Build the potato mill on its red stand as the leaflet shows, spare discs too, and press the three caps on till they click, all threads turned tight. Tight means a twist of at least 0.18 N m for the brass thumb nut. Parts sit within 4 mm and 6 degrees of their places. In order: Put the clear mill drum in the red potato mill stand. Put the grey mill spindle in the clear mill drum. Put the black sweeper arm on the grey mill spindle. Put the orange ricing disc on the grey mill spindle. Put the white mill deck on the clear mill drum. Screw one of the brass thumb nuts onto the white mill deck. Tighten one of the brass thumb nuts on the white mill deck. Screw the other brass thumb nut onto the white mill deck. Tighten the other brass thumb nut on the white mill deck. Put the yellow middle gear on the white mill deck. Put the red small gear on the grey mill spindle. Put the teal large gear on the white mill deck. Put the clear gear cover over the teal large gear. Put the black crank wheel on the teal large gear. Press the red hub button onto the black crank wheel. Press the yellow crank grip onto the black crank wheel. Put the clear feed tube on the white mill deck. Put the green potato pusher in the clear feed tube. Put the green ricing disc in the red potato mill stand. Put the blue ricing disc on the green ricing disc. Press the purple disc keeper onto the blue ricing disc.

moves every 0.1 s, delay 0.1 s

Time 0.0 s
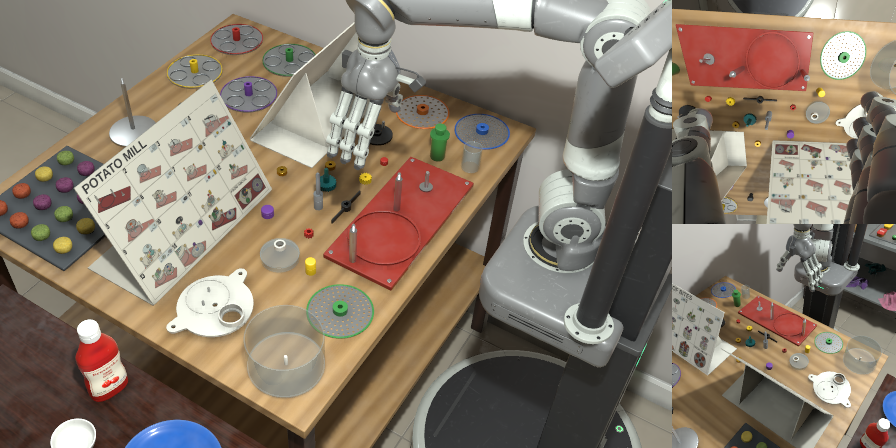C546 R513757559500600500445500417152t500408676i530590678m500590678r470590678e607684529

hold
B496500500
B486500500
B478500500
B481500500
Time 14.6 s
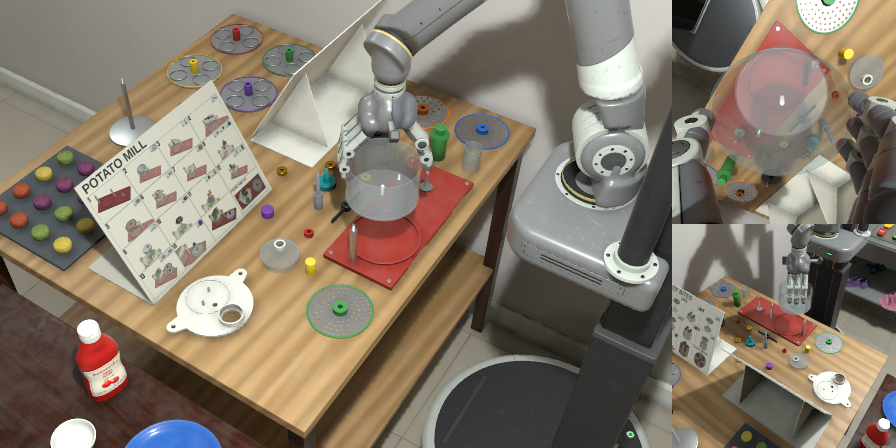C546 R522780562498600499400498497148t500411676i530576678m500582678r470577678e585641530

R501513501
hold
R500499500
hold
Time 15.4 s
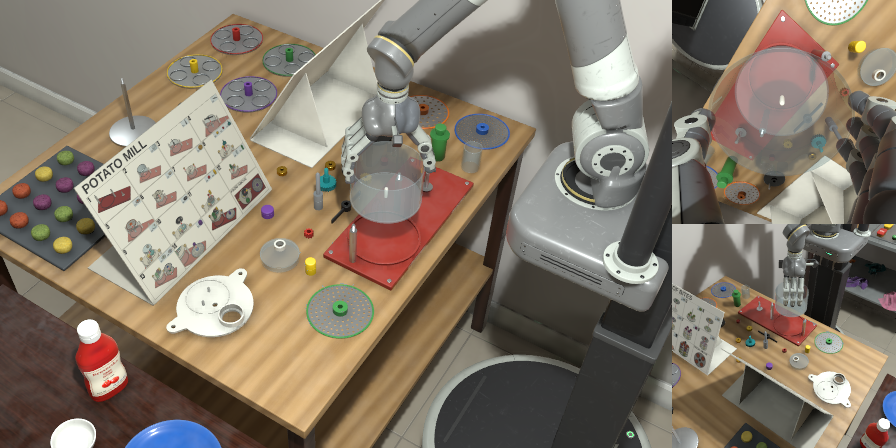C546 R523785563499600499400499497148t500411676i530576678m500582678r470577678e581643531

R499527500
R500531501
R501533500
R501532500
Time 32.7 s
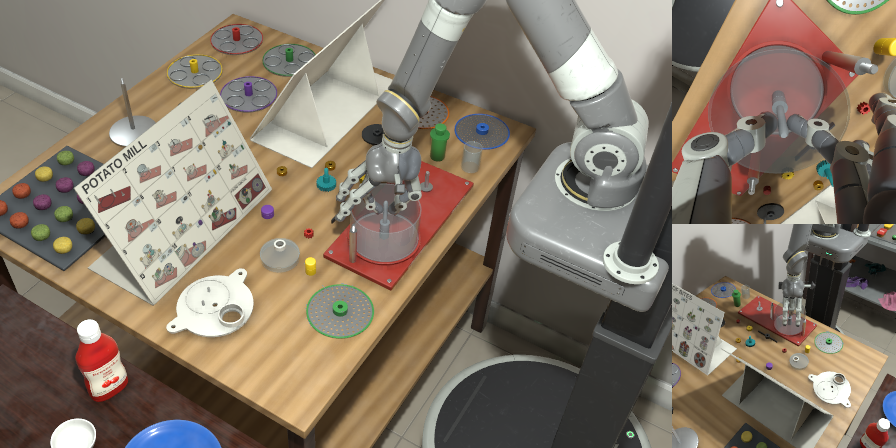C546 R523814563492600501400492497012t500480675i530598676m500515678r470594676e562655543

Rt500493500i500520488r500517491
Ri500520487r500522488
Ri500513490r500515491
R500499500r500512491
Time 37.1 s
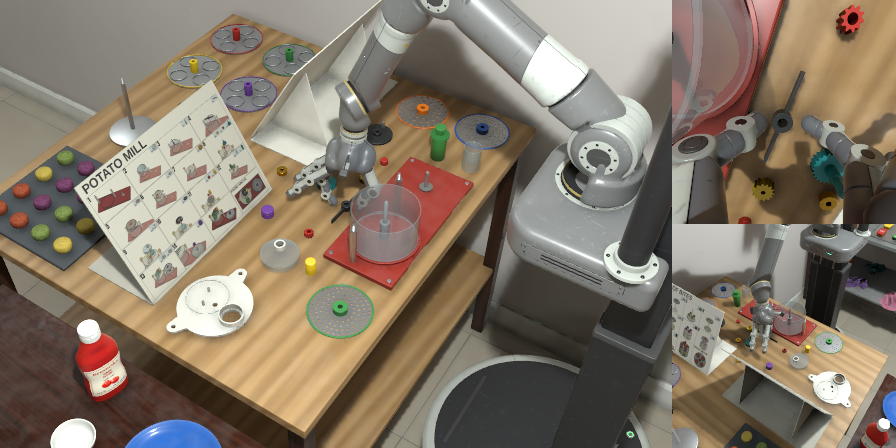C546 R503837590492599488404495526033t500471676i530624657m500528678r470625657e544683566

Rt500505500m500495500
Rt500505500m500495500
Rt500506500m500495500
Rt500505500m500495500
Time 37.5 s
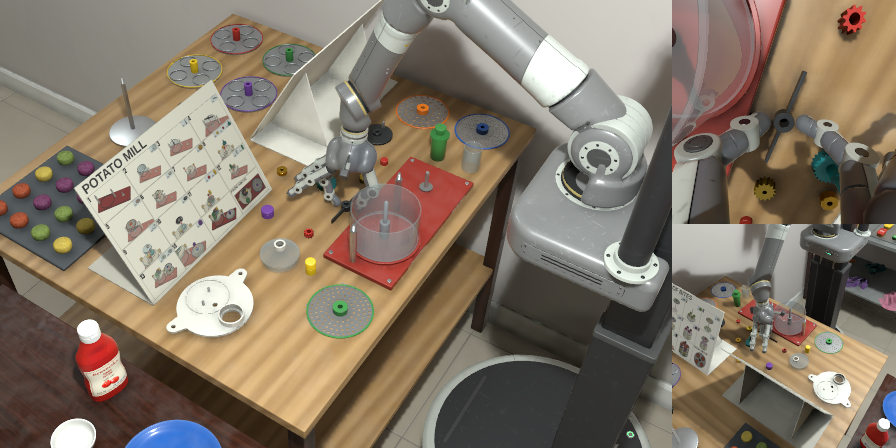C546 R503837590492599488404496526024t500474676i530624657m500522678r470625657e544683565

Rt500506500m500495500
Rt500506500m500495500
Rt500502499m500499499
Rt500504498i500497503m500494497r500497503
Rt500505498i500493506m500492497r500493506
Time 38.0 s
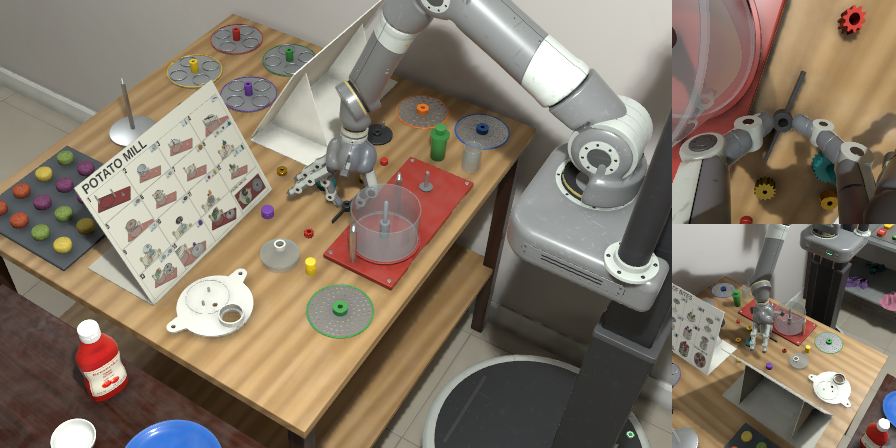C546 R503837590492599488404496526020t500477676i530624657m500519678r470624657e544683565

Ri500493506m500493498r500493506
Ri500492506r500492506
R499501500i500492506r500492506
R499497500i500492506r500492506
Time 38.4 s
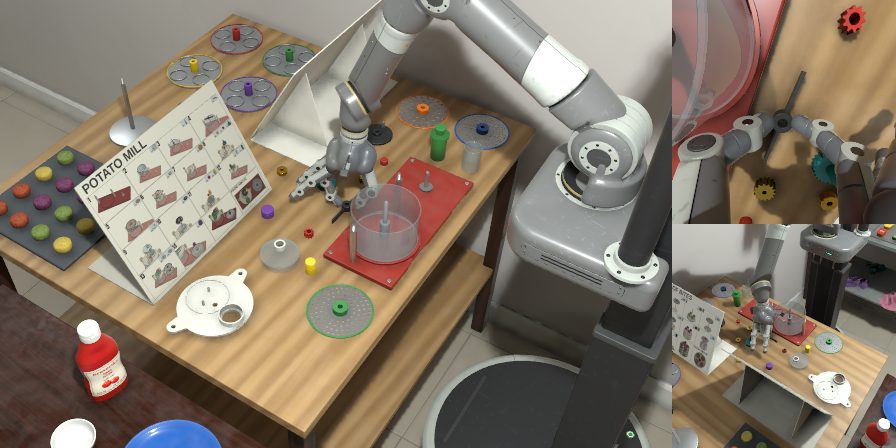C546 R503837590492599488404495526018t500477676i530616664m500518678r470616664e544683566

R499492500i500492505r500492505
R500489501i500492505r500492505
R501489500t500503499i500495503m500496499
R500494500i500498501r500498501
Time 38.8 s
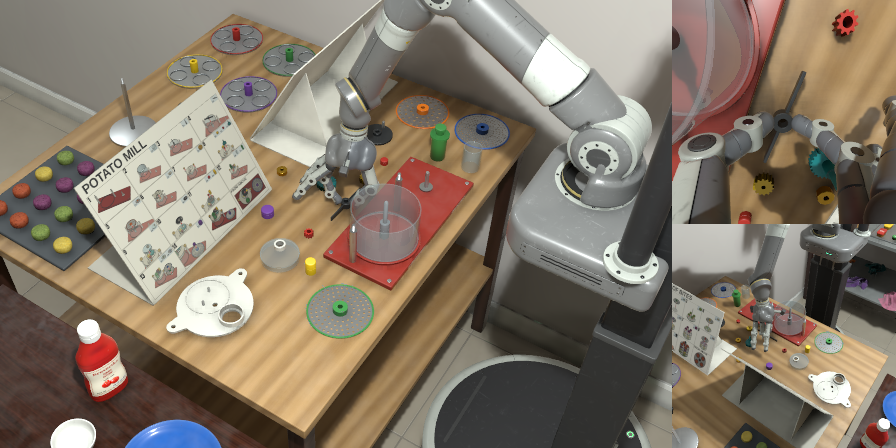C546 R503834590491599488404495526018t500477676i530606670m500519678r470606670e546680564

Ri500502499r500502499
R500499500i500503498r500504498
Ri500504498r500504497
R500498500
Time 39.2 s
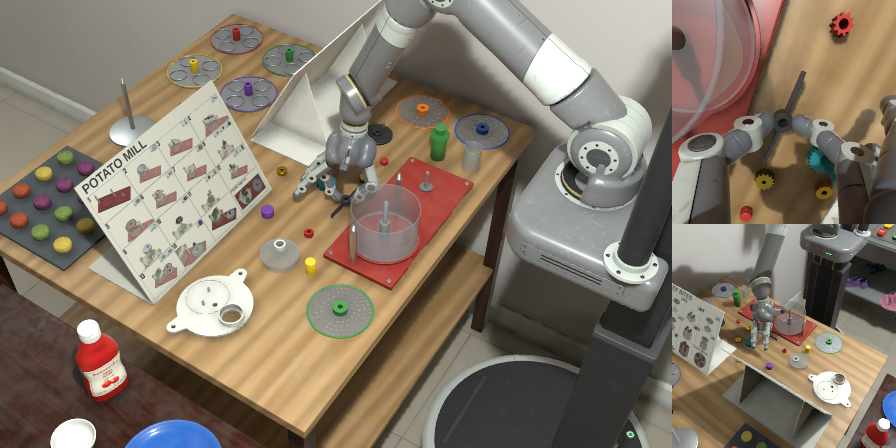C546 R503832590491599488404495526019t500477676i530607670m500519678r470608670e546679564

R500488500
R500474500
R501462499i500501499r500501499
R503456497
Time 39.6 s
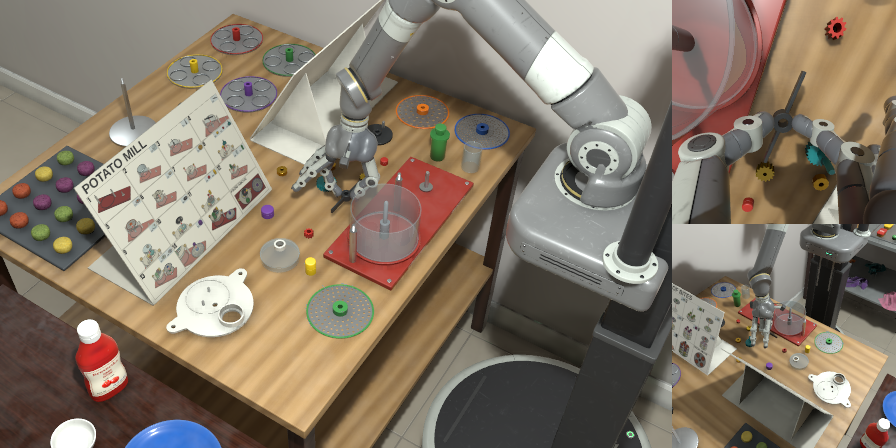C546 R503824590491599488404494526019t500477676i530610669m500519678r470609668e550672560

R508455491
R513458483i500499500m500495498r500500501
R520467475499499499500i500498501m500494498r500499502
R526475469t500504499i500496502m500493498r500496503
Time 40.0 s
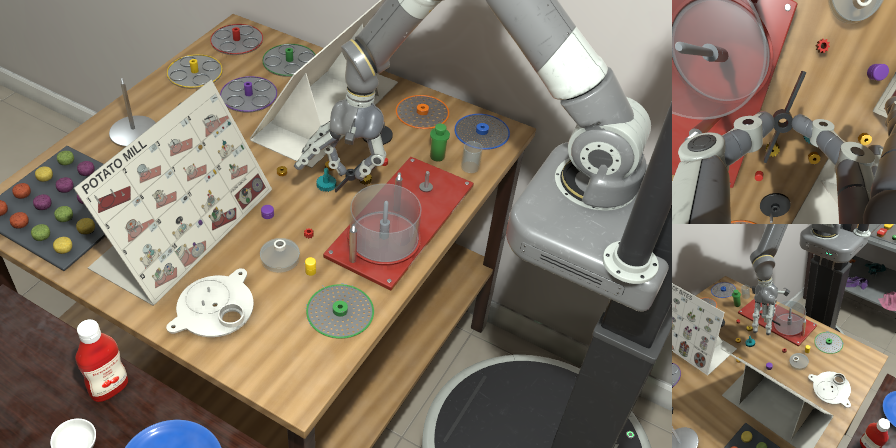C546 R507805585491599489404494526018t500477676i530609668m500519678r470610668e561658551

R528481466498499499500t500505499i500495503r500495503e525477478
R529486464498498499500i500494503m500493497
R526493467i500495503r500496502
R521500474i500496502r500496502
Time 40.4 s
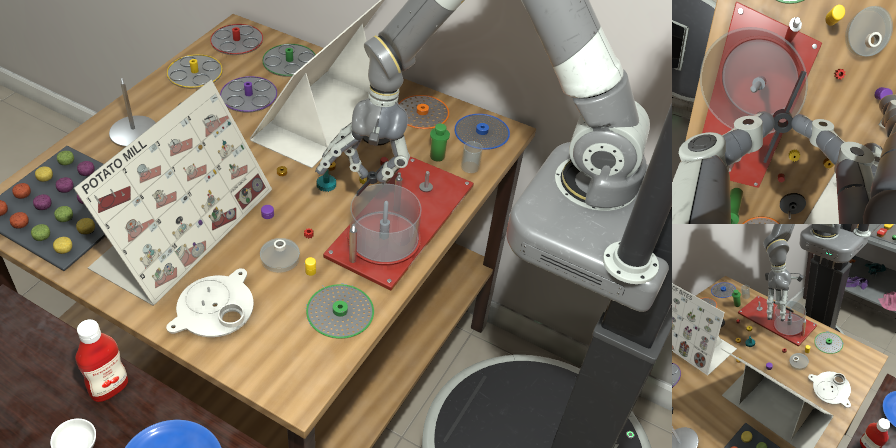C546 R519798569491599487403495524018t500477676i530604671m500518678r470605671e572649542

R512508485t500504498m500494498r500496502
R504514495t500503499i500502499m500496499r500501500
R500514500i500505497r500504498
R500510500i500507497r500506497
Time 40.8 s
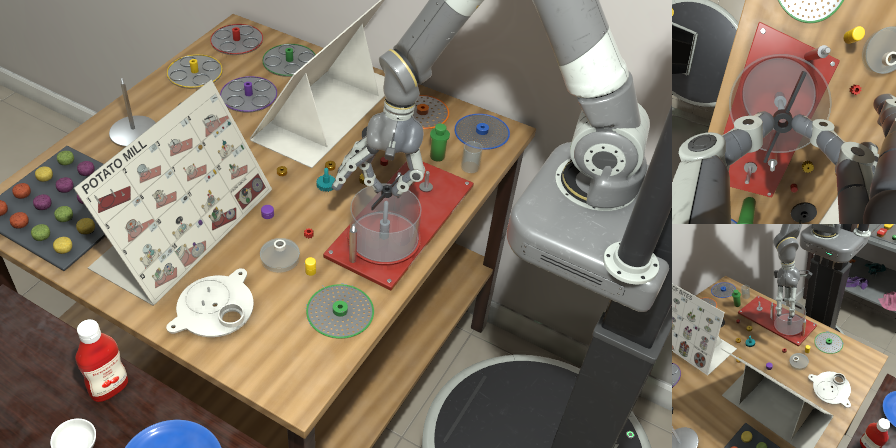C546 R524802563492599486403496524018t500477676i530602672m500519678r470603672e571649543

R501505500i500506497r500505497
hold
hold
R499503500499499500500
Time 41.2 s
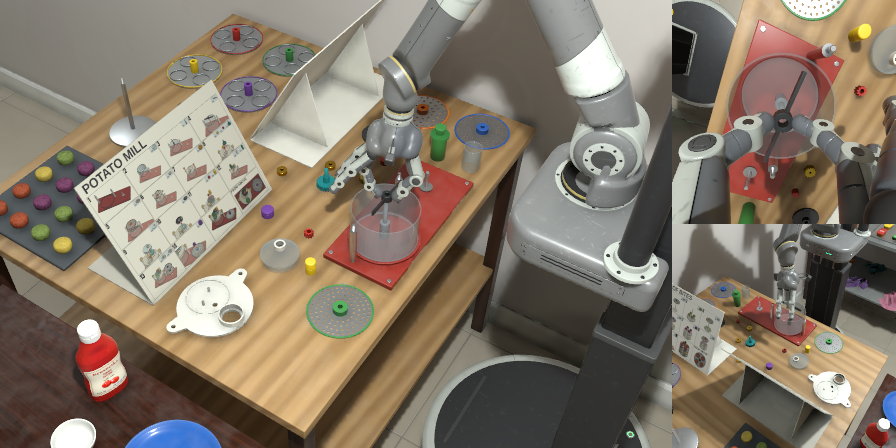C546 R524804563492599486403496524019t500477676i530609669m500519678r470609669e570650543

R499506500499499499500
R499507500i500501499r500501499
R500506500
R500504500
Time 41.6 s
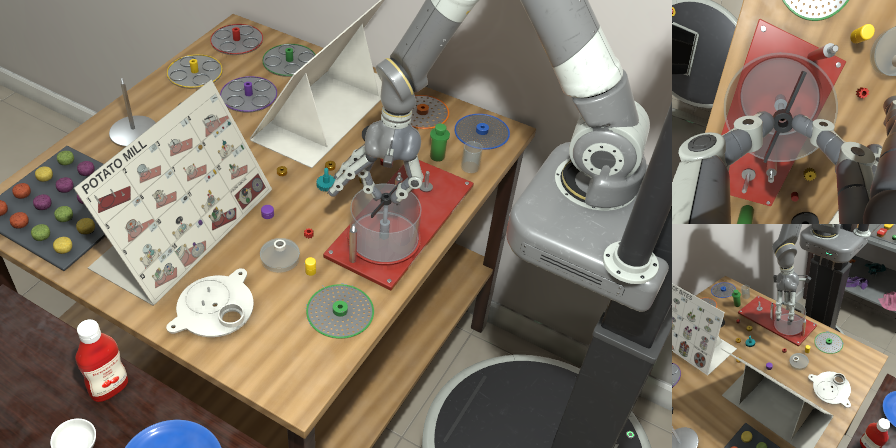C546 R523806563493599485403497523019t500477676i530609669m500519678r470609669e567652545

R500501500
hold
hold
R501507500
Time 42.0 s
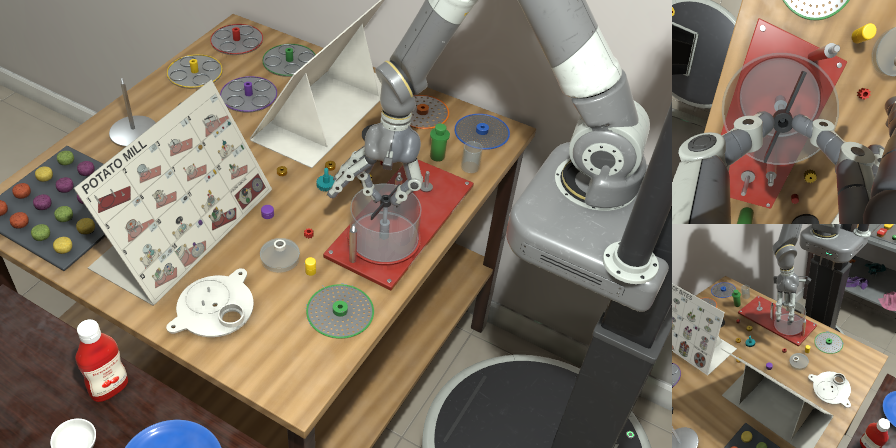C546 R523807563493599485403497523019t500477676i530610668m500519678r470610668e567652545

R500514500
R500517500
R500516500
R500515500
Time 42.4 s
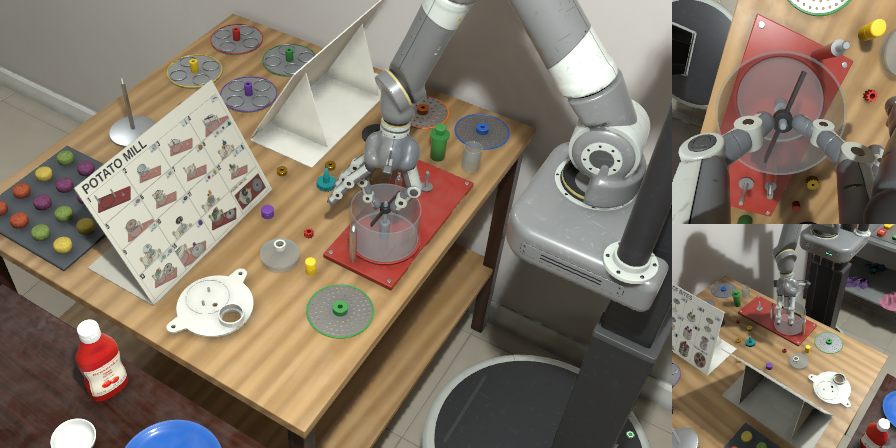C546 R523814563493599485403497523019t500477676i530610668m500519678r470610668e563656549

R500515501
R500516500
R500514500
R500508500
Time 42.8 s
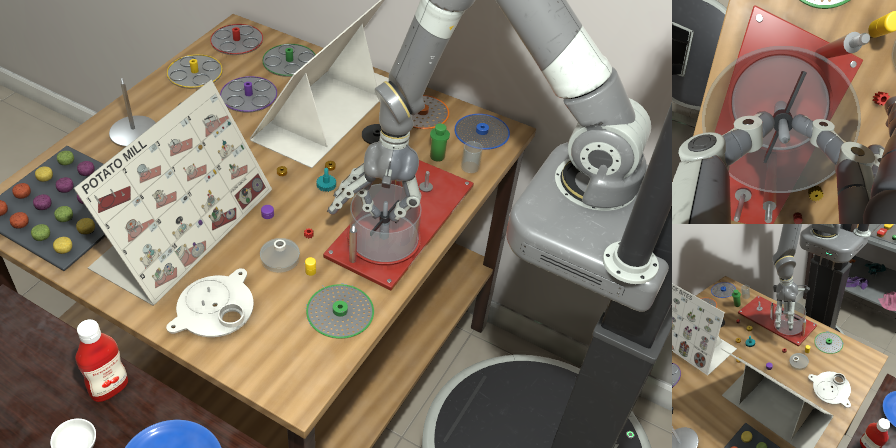C546 R523820563493599485403497523019t500477676i530610668m500519678r470610668e559660553

hold
hold
Rt500502499m500496499
Rt500501500m500499500
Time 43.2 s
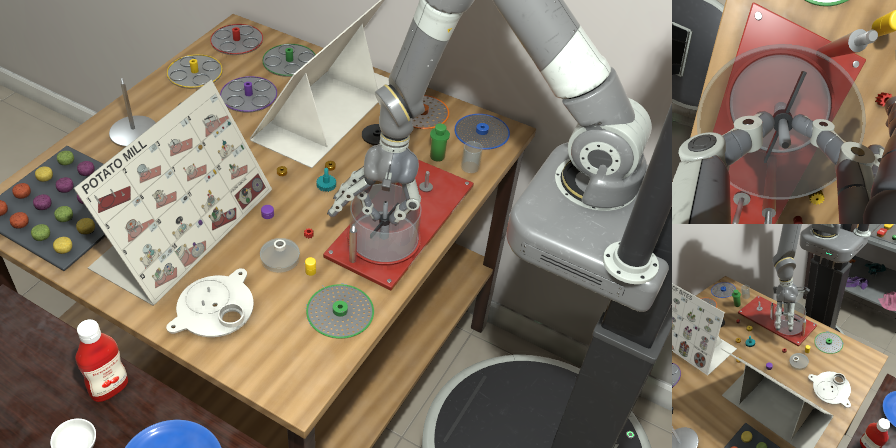C546 R523821563493599485403497523019t500477676i530610668m500519678r470610668e559661554

Rt500499500m500501500
Rt500498500m500502500
Rt500496500m500503500
Rt500495500m500504500
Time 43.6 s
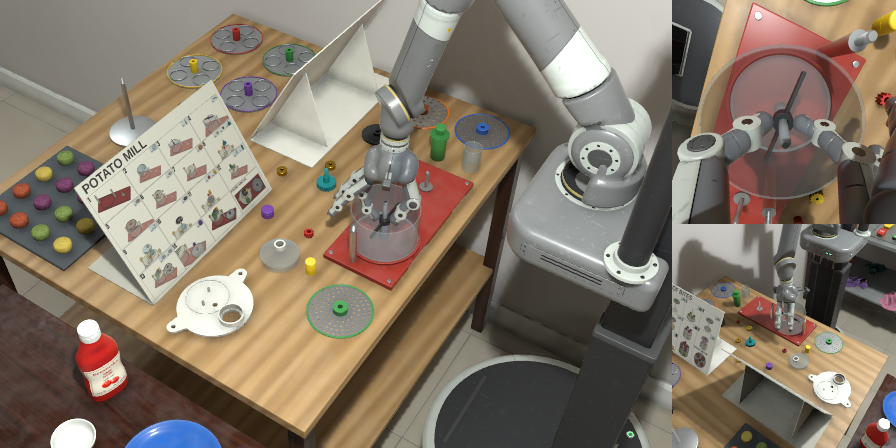C546 R523821563493599485403497523023t500475676i530610668m500521678r470610668e559661554

Rt500492500i500507495m500509500r500507495
Rt500494500i500511492r500511492
Ri500511492r500511492
Ri500508494r500508494
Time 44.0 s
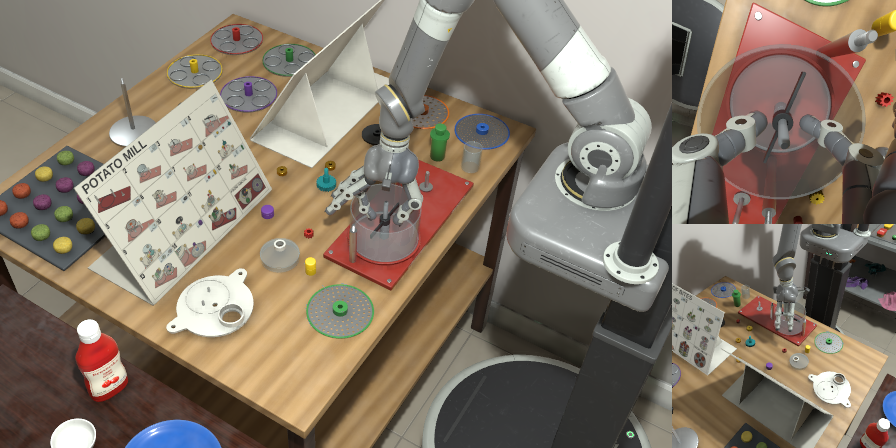C546 R523821563493599485403497523038t500468676i530620661m500529678r470620661e559661554

R500499500i500505496r500504496
R500491500r500502498
R501481500r500502498
R501476500r500503497
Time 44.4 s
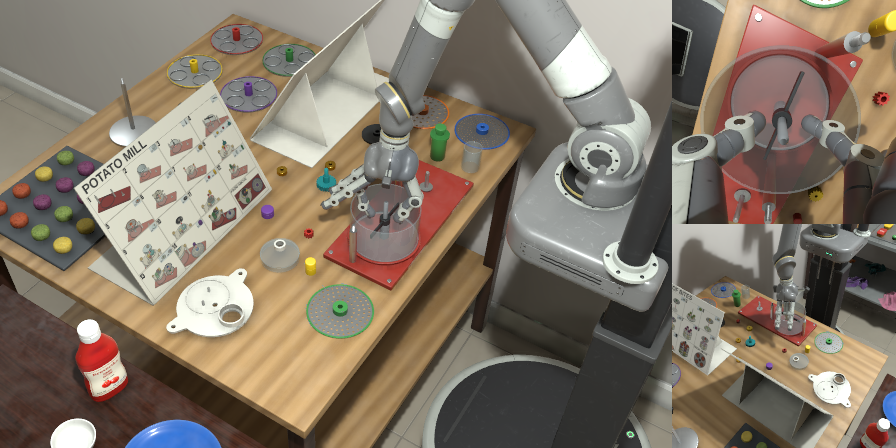C546 R523817563493599485403497523039t500468676i530625657m500530678r470621660e561658551

R500475500r500505496
R499478500
R500482500r500503497
R500489500
